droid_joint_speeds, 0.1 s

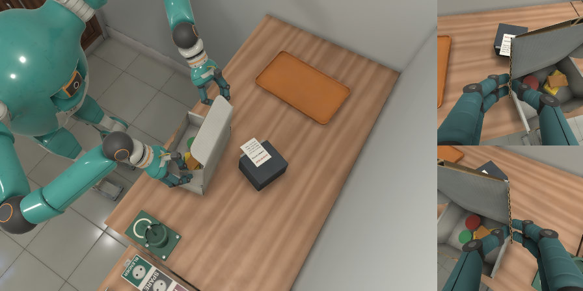R joints 102 64 -49 99 -107 77 -56, 652 -141 987, 54 25 -80, 40 -92 -1, 0, tips 0 -7 145, 12 9 146, -12 9 146. L joints 146 65 -113 98 -86 45 -48, 652 113 989, 55 -24 -80, -40 -92 0, 0, tips 0 8 145, 12 -7 147, -12 -7 146. Torso joints 375. Base. Camera 889 -422 1904, -18 39 -90, 92 40 -1

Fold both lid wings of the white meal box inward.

[0.26, -0.31, -0.23, 0.05, -0.47, 0.56, 1.11, 1.00, 0.000, 0.000, 0.000, 0.000, 0.000, 0.000, 0.000, 0.000, 0.000, 0.19, -0.40, -0.12, 0.02, -0.38, 0.41, 1.38, 1.00, 0.000, 0.000, 0.000, 0.000, 0.000, 0.000, 0.000, 0.000, 0.000, 0.000, 0.000, 0.000, 0.00]
